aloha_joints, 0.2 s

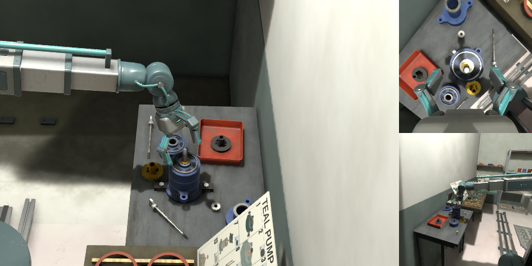R joints -6 81 94 94 -21 -66 -122, 752 3 107, 29 -30 -91, -71 -70 0, 96. Torso joints 706. Base. Camera 745 -977 1252, 3 68 -73, 100 0 4
[-0.112, 1.411, 0.094, 0.094, -0.369, -1.159, -2.132, 1.00, 0.706, 0.000, 0.000, 0.000]

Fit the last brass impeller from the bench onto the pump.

[-0.146, 1.431, 0.083, 0.083, -0.367, -1.196, -2.100, 0.58, 0.706, 0.000, 0.000, 0.000]
